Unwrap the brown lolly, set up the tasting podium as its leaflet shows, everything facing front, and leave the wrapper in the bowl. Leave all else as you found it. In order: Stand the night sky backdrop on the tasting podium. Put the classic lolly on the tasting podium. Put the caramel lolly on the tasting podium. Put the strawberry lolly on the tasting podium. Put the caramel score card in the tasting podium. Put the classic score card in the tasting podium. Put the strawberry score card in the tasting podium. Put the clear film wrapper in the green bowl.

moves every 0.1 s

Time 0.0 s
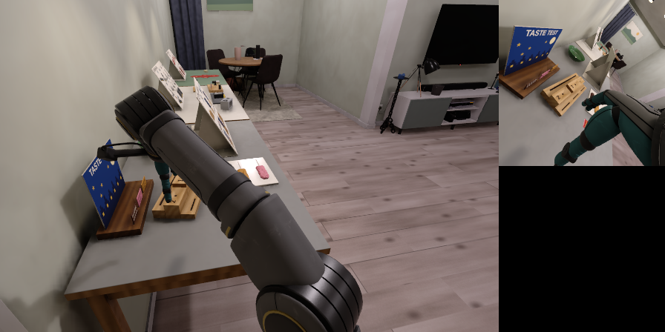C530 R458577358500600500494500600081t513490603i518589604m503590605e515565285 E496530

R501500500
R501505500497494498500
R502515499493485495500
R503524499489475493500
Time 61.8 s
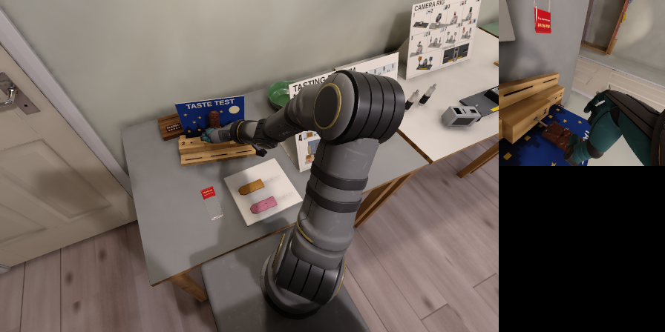C556 R474644379470551581408506462028t513511590i513567591m505536562e533556307 E477555

R521525484488471475500
R525523485488472474500
R529521486488473473500e476502507
R534516488489477473500e461500504
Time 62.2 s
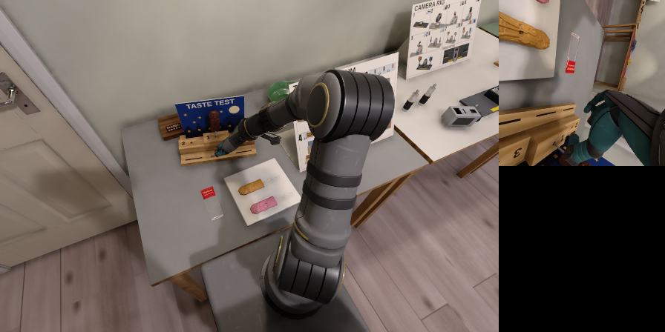C556 R482653373464570561430524432028t513511590i513567591m505536562e530557309 E477555

R536511489490479474500e450501501
R540506490491480474500e448503500
R545505490491479472500e452508501
R546505489490478470500e457511503
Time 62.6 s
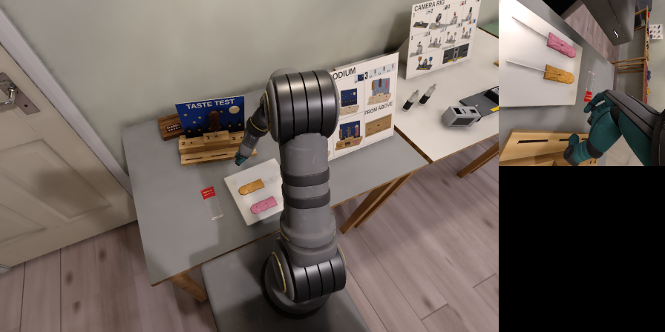C556 R496657368475586545458532415028t513511590i513567591m505536562e514558310 E477555

R542506487489477469500e461514504
R528507484488476470500e459517502
R512510480487475471500e454520498
R497511476487473472500e448523492
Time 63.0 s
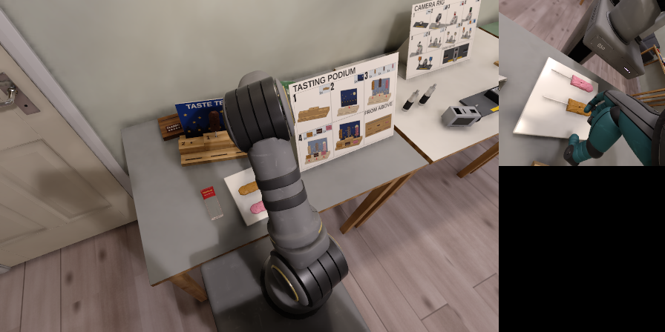C556 R508659362496596529495528404028t513511590i513567591m505536562e500563310 E477555

R488512473488473472500e445525486
R485513473488474473500e447528482
R485515474489476475500e451531481
R489520480491481480500e461532486
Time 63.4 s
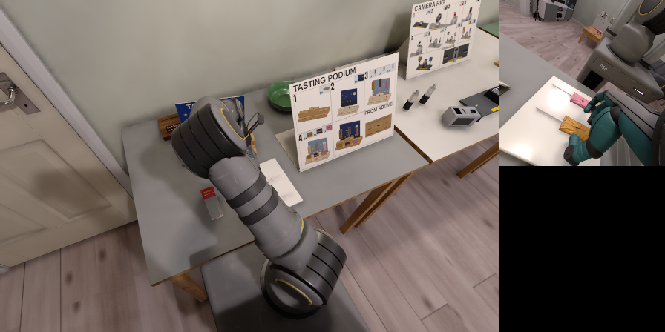C556 R504664353520596517531510406028t513511590i513567591m505536562e483571305 E477555

R492525486494487486500e471530492
R496526492497494492500e480526499
R499523497e487521501
R500515499e492514501
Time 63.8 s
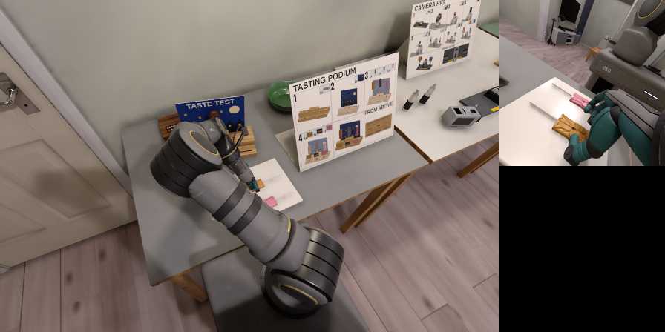C556 R503672349531594515543500410028t513511590i513567591m505536562e475581304 E477555

R501508500
hold
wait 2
R500500500
R500502500
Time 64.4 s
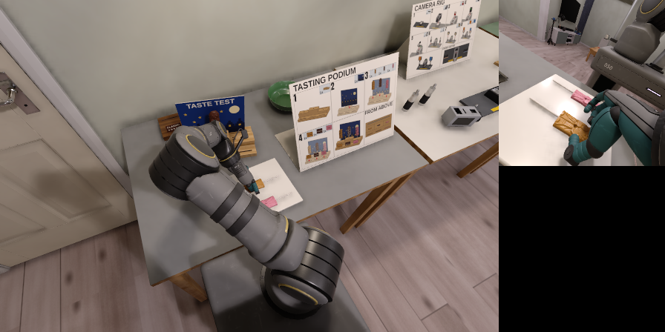C556 R503674349531594515543500409028t513511590i513567591m505536562e474582304 E477555

R500505500499500500500e496506499
R500506500e494510499
R500506500e493510497
R500506500e494509497
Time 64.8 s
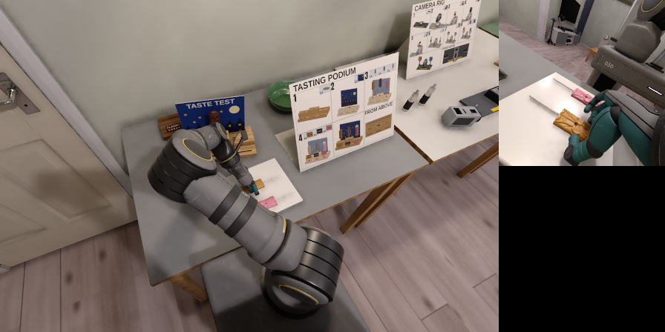C556 R502676349531594514543499409028t513511590i513567591m505536562e472585303 E477555

R501506500e494509497
R501505500e494509497
R501505500e494509496
R500505500e495509497
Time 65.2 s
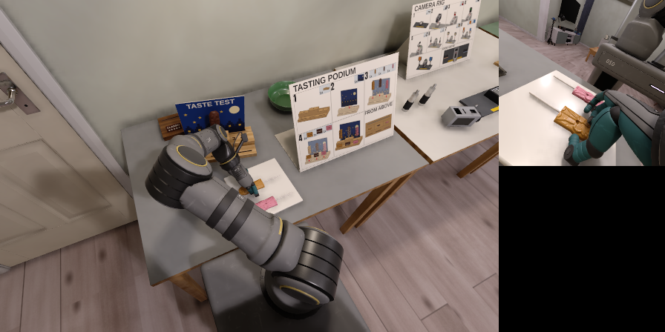C556 R502678349531594514543499409028t513511590i513567591m505536562e470588302 E477555

R500506500e495510498
R500506500e496509499
R501505500e496508498
R501500500e500500500
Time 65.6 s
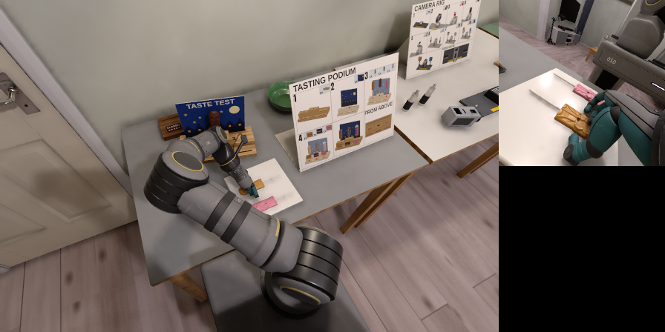C556 R502680349531594514542500409028t514511590i513567591m505536562e468591302 E477555

hold
hold
Rt499500500
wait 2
R501500501t499501500i500498500
Rt500505500i500495500
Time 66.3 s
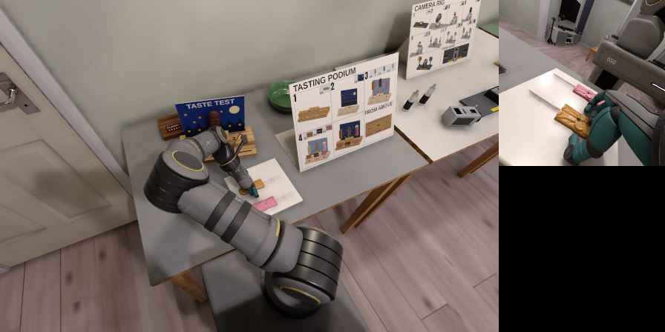C556 R502679349531594514543500409028t513511590i513567591m505536562e469590302 E477555

hold
Ri501495500
Rt501503500i501495500
Ri501495500
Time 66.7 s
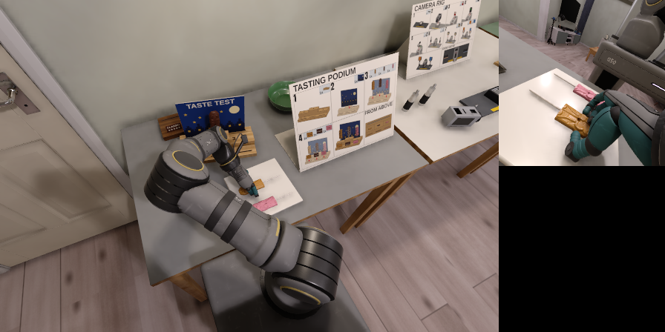C556 R502679349531594514543500409020t513516590i514561591m505536562e469591302 E477555

Rt500497500i501495500
Rt500498500i500499500
Rt500503499i500497499m500500499
Rt500505499i500497498m500500497
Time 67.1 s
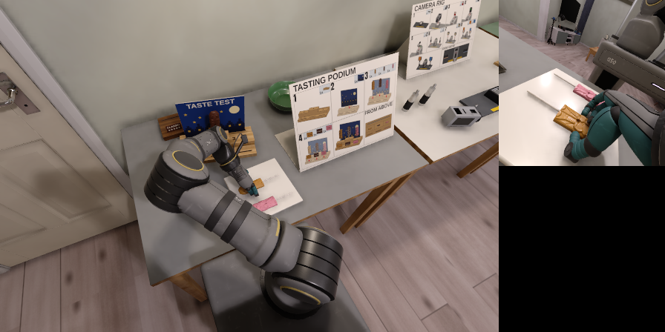C556 R502679349531594514543500409020t514515590i514558591m505537562e469591302 E477555

Rt500506499i500496498
Ri501495499m500500497
R500499500i501494499m500500497
R500496500t500504499
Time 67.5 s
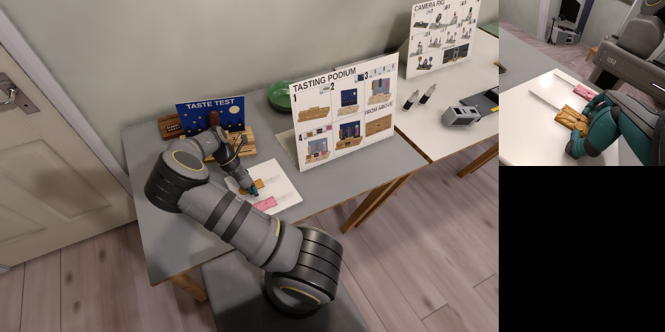C556 R502679349531594514543500409017t514518591i514558591m505537558e469591302 E477555

R501492500t500505499i501493498m500500497
R501486501t500505498i501492497
R501481501m500500498
R500476500t500504498i501494497m500500498e500489491
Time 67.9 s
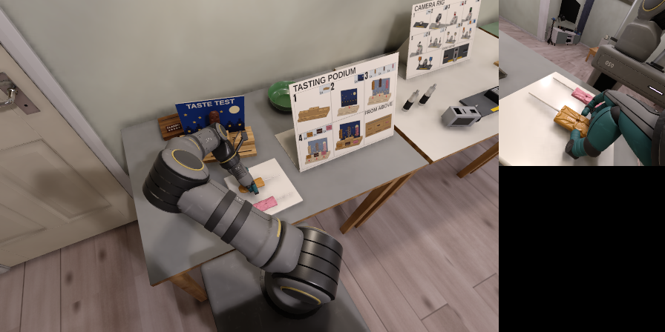C556 R502675349531594514543500409017t514518591i514558592m505537555e469588301 E477555

R500474500m500500498e498492488
R501480500m500501498e497496490
hold
hold
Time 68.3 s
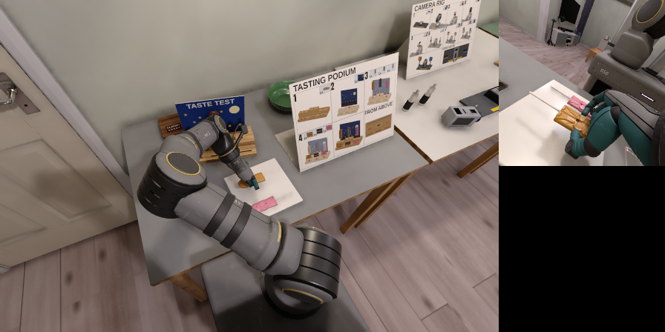C556 R502669349531594514543500410017t514518591i514558591m505537553e469586298 E477555

hold
R489498498500503510500
R478497495499506520500
R465494494499510530500
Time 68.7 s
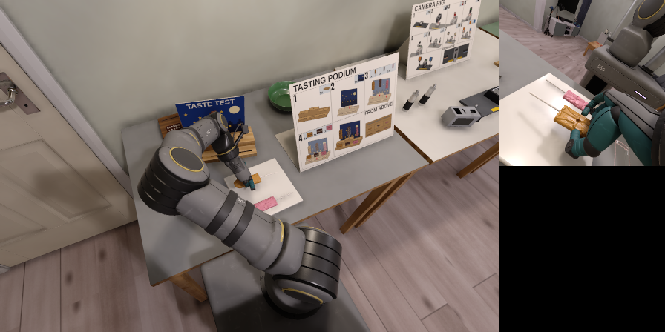C556 R498668348519597513539505408018t514518591i514558591m505538553e470583298 E477555

R459492494499512535500t499505498i501492498
R453486497501514537500t499506497i501491497
R450480500502515537500t500508497i502490496
R448472504504516536500t500509496i502489495
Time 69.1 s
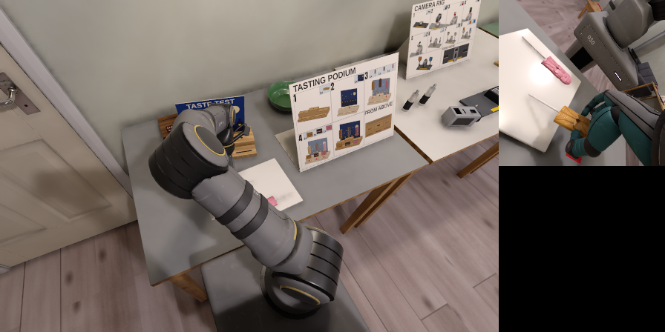C556 R480663347479597515518519403017t514518591i514558592m505538553e478572299 E477555

R447467509504518536500t500510496i502488494
R446468514505520535500i502487494
R446474520506523533500
R447483526507525530500e509494501
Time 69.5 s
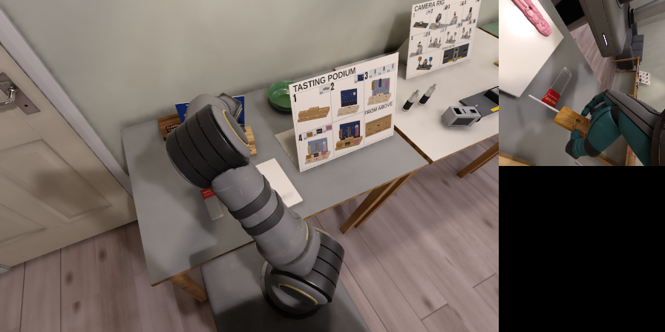C556 R460653352449581530486526405017t514518591i514558592m505538553e486564298 E477555

R450489531508528528500e504499503
R455490536508530526500e501502504
R463488540508532524500e502500504
R472483543507533522500e503499502
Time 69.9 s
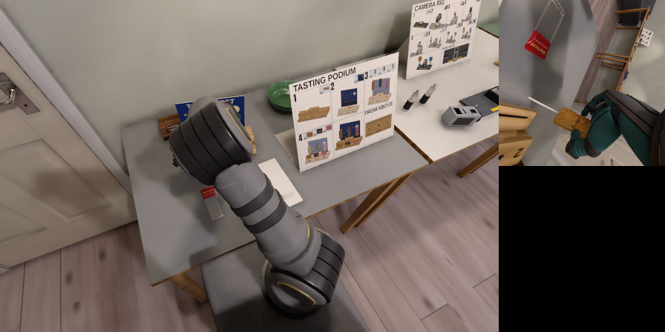C556 R445649365443560556447524419017t514518591i514558592m505538553e487564300 E477555

R481480544507534521500e503497500
R491478543506536519500e504496497
R500477541505537518500e504494495
R508479536503536516500e503494493
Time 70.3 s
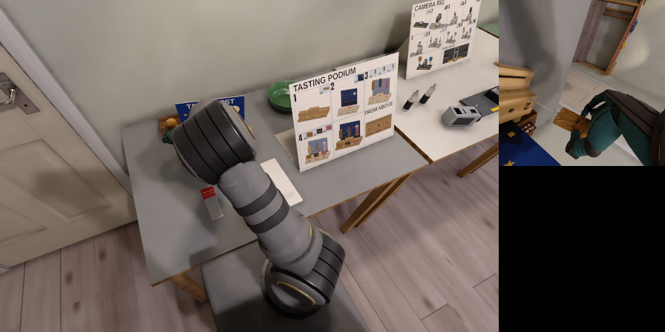C556 R442641380460545580414513450017t514518591i515558592m505538553e488562299 E477555

R513483532502534514500
R514493524501528511500
R512503517500521508500
R508511509499512505500
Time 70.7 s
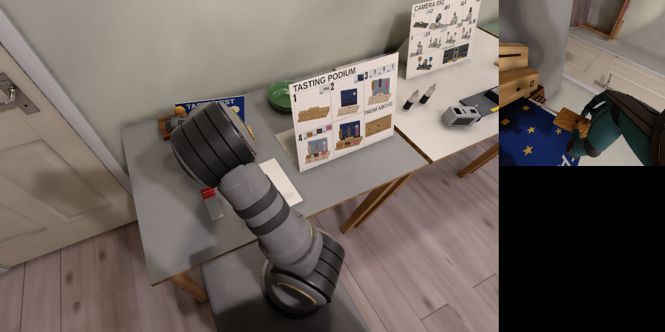C556 R447639389481540590402501479017t514518591i515558592m505538553e488562298 E477555

R504512504t500509496i501490495
R502509501t500505497i501493497m500500499
Rt500504498i501494498
hold
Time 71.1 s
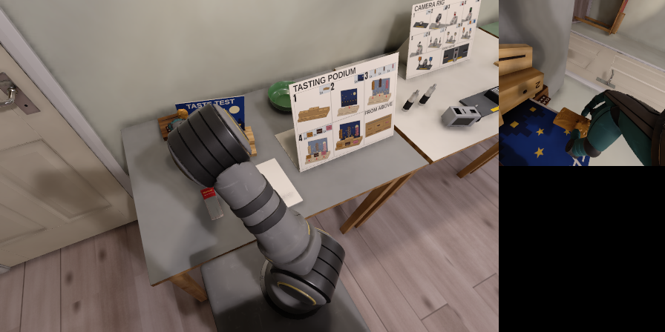C556 R448641389483541590402500481017t514518591i514558592m505538552e487564299 E477555

hold
hold
R500499500498501499500
R500499500495501498500
R500498500492501497500
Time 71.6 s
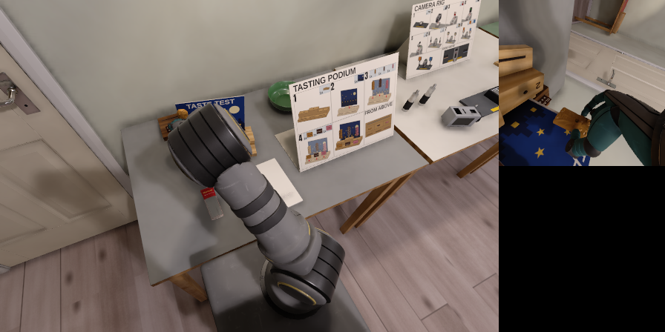C556 R447641389484543589402500482017t514518591i514558592m505538552e487563299 E477555

R501498501491500497500
R501498501493500498500
R502499501495500498500
R501499500
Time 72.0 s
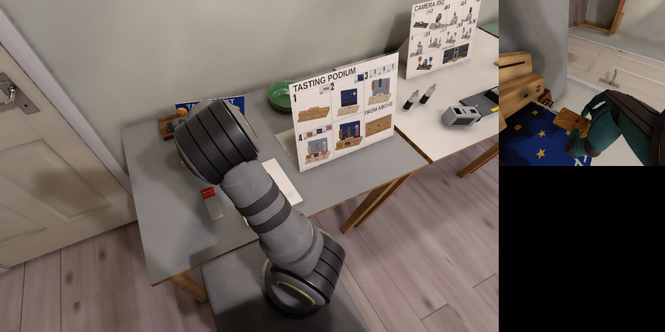C556 R448641389485551585402502482017t514518591i514558592m505538552e489562299 E477555

hold
R500499500499500500500
hold
hold
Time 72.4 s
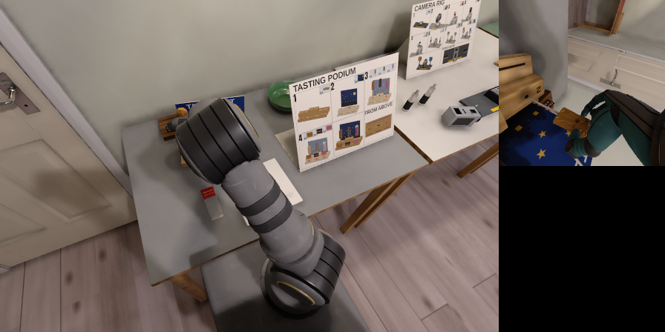C556 R448641389486552584402502482017t514518591i514558592m505538552e490561299 E477555

hold
R501501500
R501502500
R501503500500500501500
R501503500
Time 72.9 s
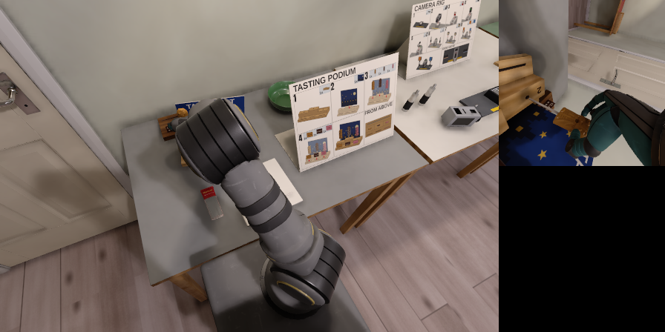C556 R448642389486552584402502482017t514518591i514558592m505538552e490561299 E477555

R501504500
R500504500500501501500
R500504500
R500504500
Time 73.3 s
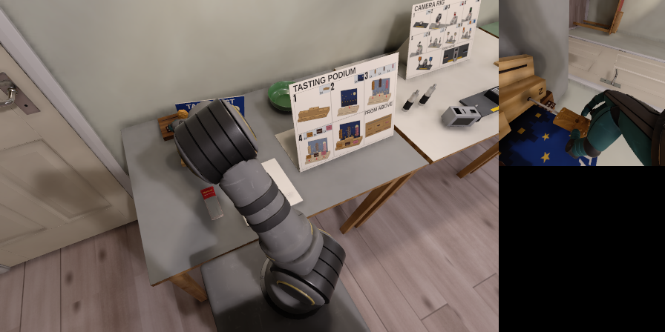C556 R448643389486552584401501483017t514518591i514558592m505538552e489562299 E477555

R501504500
R501504500
R501504500
R501505500
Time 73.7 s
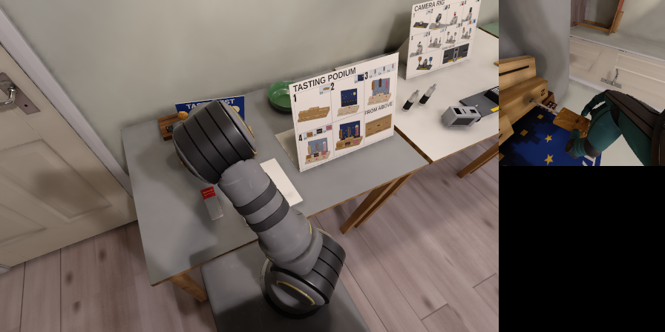C556 R448645389486552584401501483017t514518591i514558592m505538552e488563300 E477555

R501506500e494505501
R500506500
R500506500t499503498i501493497
R500506501
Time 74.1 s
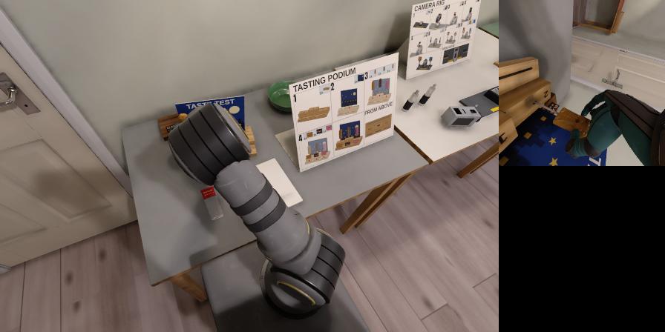C556 R448647389486552584401501483017t514518591i514558592m505538552e486565300 E477555

R501506501
R501506501
R501506500
R501506500
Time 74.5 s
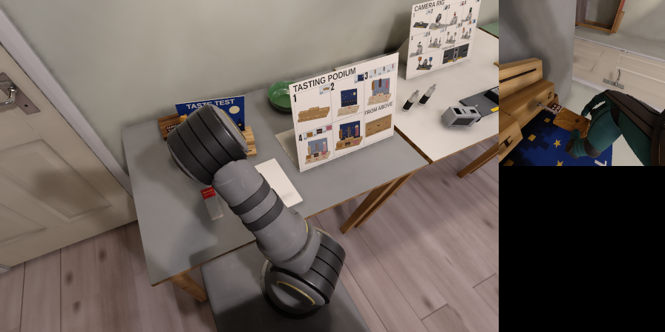C556 R448649389486552584401501483017t514518591i514558592m505538552e485566301 E477555

R501506500
R501506500
R500505500
hold
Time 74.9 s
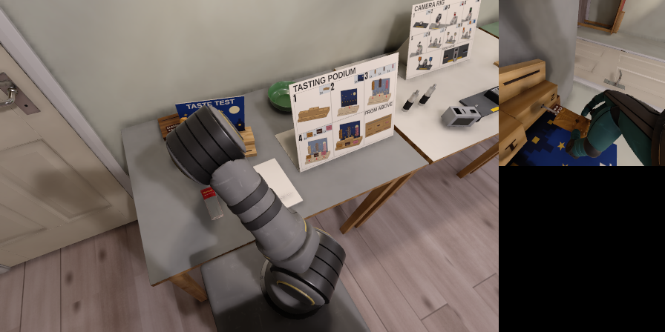C556 R448651389486552585401500483017t513518591i514558592m505538552e485567302 E477555

R501499501t499504498i501492496
Rt500505498i501491496
hold
hold
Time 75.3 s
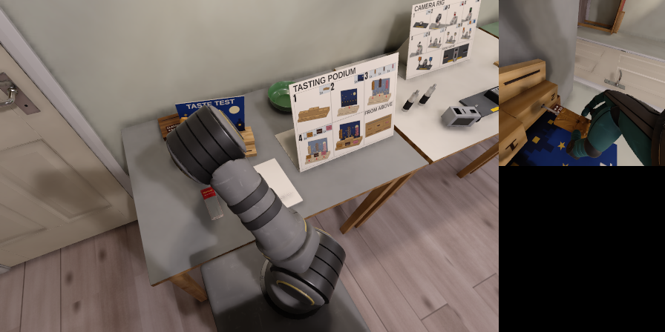C556 R448651389486552584401501483017t513518591i514558592m505538552e485567302 E477555

hold
R500500500
Rt500504498i501494497
Rt500501499i500498499
Rt500499500i500501500
Rt500498500i500502500
Rt500497500i500502500
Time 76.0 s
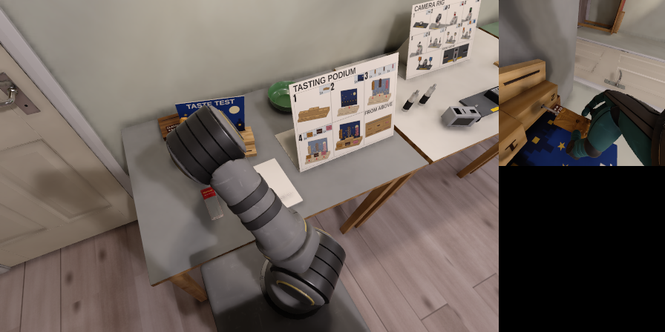C556 R448651389486552584401501483018t513517591i514559592m505538552e485567302 E477555

Rt499495500i499506500m500499502
Rt499494500i499508500m500499505
hold
Rm500500505
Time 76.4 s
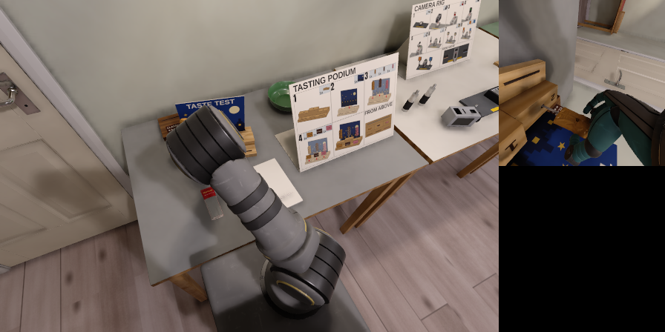C556 R448651389486552584401501483028t512511591i513566592m505536556e485567302 E477555

Rt501499499i500501499m500500505
R501498499m500500505
R502494494
R503487487
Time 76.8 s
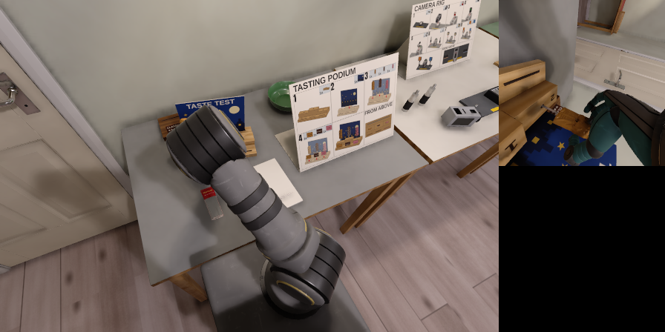C556 R448651388486552584401501483029t513511591i513567591m505536561e485566301 E477555

R504476479
R505469475502498499500
R507471478506492496500
R508479484511484492500
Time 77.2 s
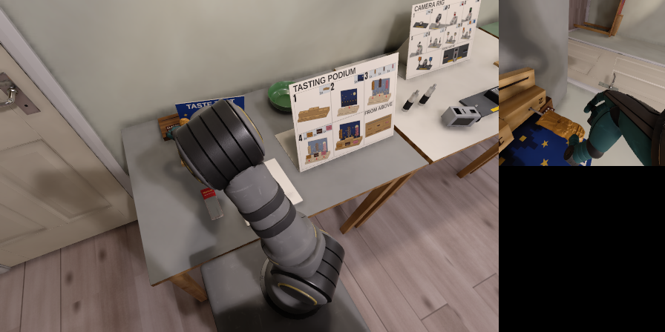C556 R449642381484550585402502481029t513511591i513567591m505537562e492558295 E477555

R510485489516477488500
R513486491520473486500e509494497
R516485491522471485500
R517484491523471485500
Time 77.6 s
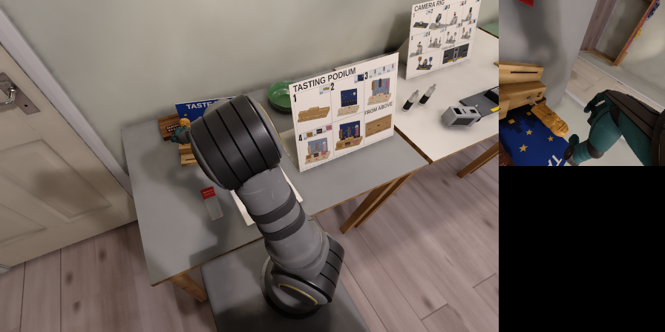C556 R452636377465535587413524456029t513511591i513567591m505537562e496555293 E477555

R516485492523471487500
R516485492524471489500
R516485493524471492500
R516485493525470494500
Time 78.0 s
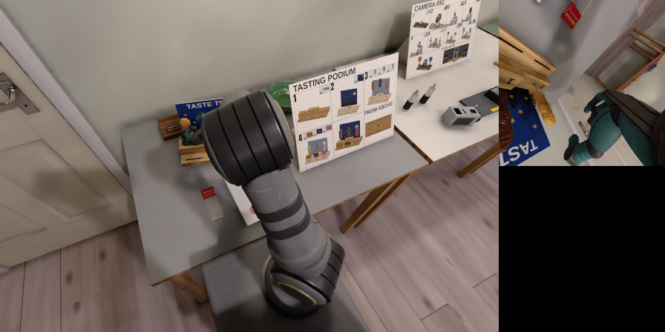C556 R457630373440518578437550441029t513511591i513567591m505537562e499554294 E477555

R516485494525470495500
R516485494526470496500e499505511
R516484494526471497500
R515484494526471499500
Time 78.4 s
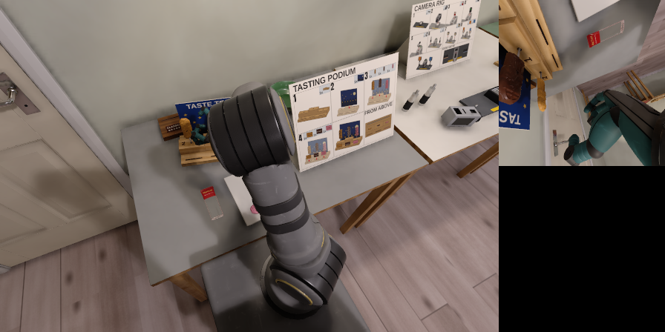C556 R462624370417501555462572441029t513511591i513567591m505537562e500555297 E477555

R515485495527471502500
R515485495527471504500
R514485496527471505500
R513485495527471506500
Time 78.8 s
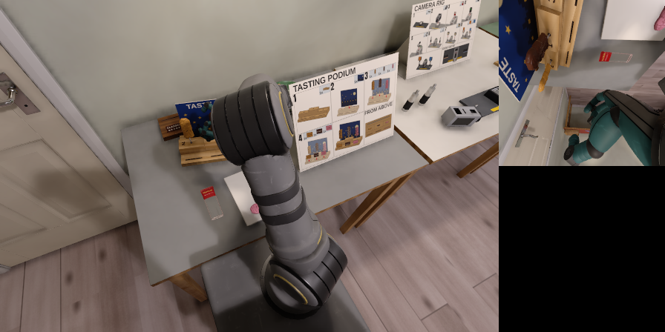C556 R466618367403486521478587457029t513511591i513567591m505537562e501557302 E477555

R513487496527472506500
R513490496527472506500
R512494496528472507500e508508518
R512498496528472507500e513507517
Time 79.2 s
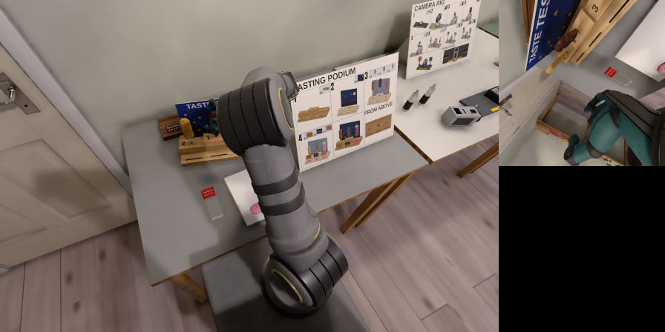C556 R470615364404479482483597481029t513511591i513567591m505537562e502561309 E477555

R511499496528473508500e517504515
R511500496528473507500e515505513
R510500495528473507500
R510500495528473508500
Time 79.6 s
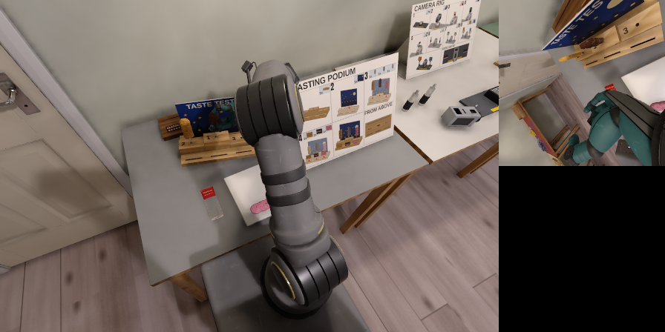C556 R475615361417484446476597507029t513511591i513567591m505537562e507562313 E477555

R509499495527472509500e508505509
R509499495526471510500
R509499494525471511500
R509499494522473511500
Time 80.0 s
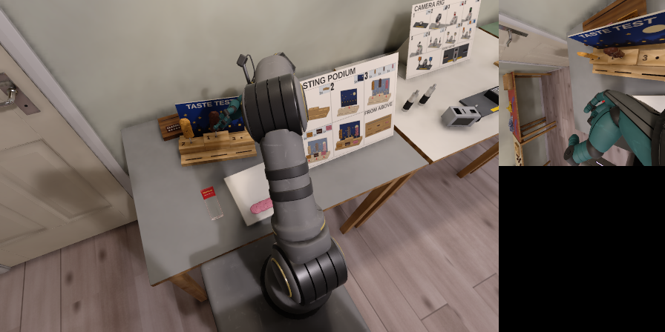C556 R478615358442498419460588526029t513511591i513567591m505537562e509564316 E477555

R506500496515481508500
hold
hold
hold
